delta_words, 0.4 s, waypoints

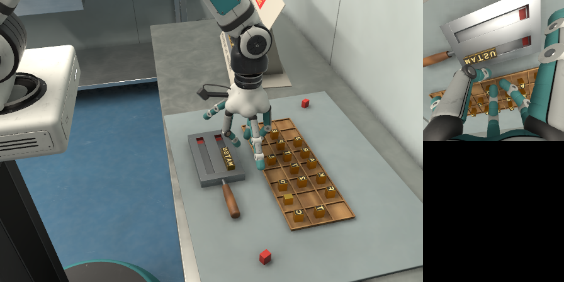R 56 582 752, -4 100 -2, 86 5 52, 24, tips 0 -20 147, 112 -36 129, 12 16 146, -12 16 146, -113 -37 129. Base. Camera 656, -2 61 79, 100 4 0

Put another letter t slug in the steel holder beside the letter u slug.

R right 94 down 5 near 11 cw 3 close 1t500500500i500500500m500499500r500500500l500500500 B500500500
